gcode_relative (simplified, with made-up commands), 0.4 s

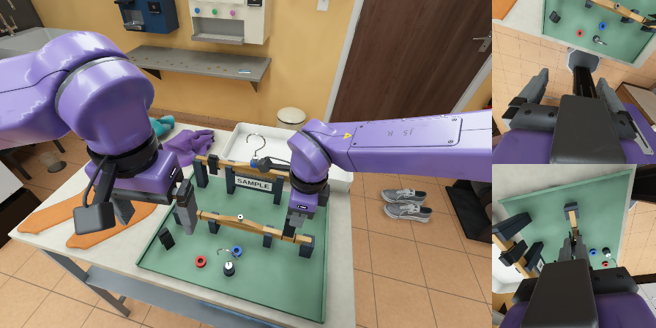R 448 -50 147, 0 0 -100, -99 11 0, 11. L 310 180 297, 0 0 -100, 0 -100 0, 94. Base. Camera 131 14 606, 71 12 -69, 16 -99 0

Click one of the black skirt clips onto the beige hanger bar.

T1 G91 G1 X-1.3 Y-0.6 Z-7.4 A0.0 B0.0 C0.0 S0.0
